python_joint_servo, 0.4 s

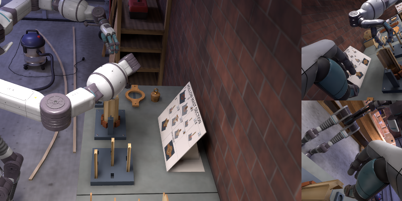R joints 101 20 -82 80 128 -97 -128, 631 82 249, -5 42 -90, -100 -6 3, 26, tips 22 35 153, 30 81 155, 5 81 154. L joints 100 88 -87 104 149 -43 -69, 630 417 303, 28 -41 -87, -49 72 -50, 26, tips 21 -35 153, 30 -81 154, 5 -81 155. Torso joints 520. Base. Camera 822 -1391 1273, 3 81 -59, 100 2 8
right.servo_j([1.758, 0.357, -1.432, 1.399, 2.241, -1.698, -2.230])
right.gripper.move(0.026)
right.move_thumb(0.022, 0.035, 0.153)
right.move_index(0.030, 0.081, 0.155)
right.move_middle(0.005, 0.081, 0.154)
left.servo_j([1.749, 1.533, -1.519, 1.808, 2.594, -0.755, -1.212])
left.gripper.move(0.026)
left.move_thumb(0.021, -0.035, 0.153)
left.move_index(0.030, -0.081, 0.154)
left.move_middle(0.005, -0.081, 0.155)
torso.move(0.520)
base.move(0.000, 0.000, 0.000)

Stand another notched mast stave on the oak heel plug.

right.servo_j([1.775, 0.561, -1.402, 1.600, 2.245, -1.444, -1.915])
right.move_thumb(0.021, 0.035, 0.153)
left.servo_j([1.748, 1.533, -1.520, 1.807, 2.595, -0.755, -1.214])
left.move_index(0.030, -0.082, 0.154)
